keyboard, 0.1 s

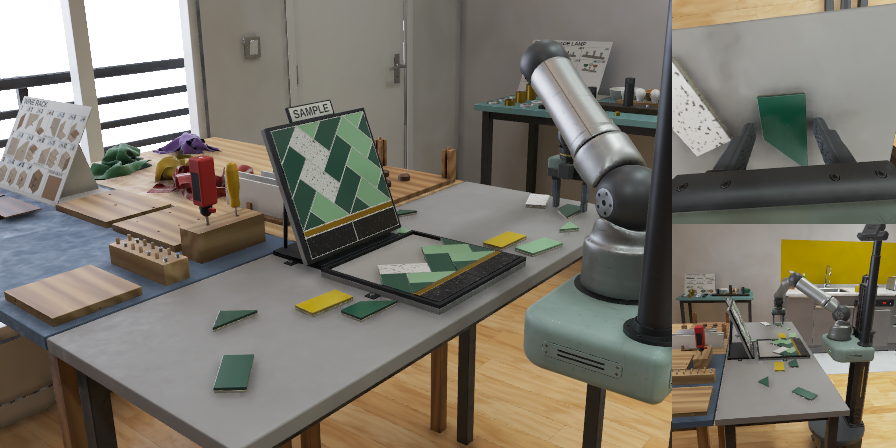R 579 561 1822, 0 100 0, 73 0 -69, 65. Base. Camera 581, -1 31 95, 100 3 0

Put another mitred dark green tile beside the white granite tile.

> w1
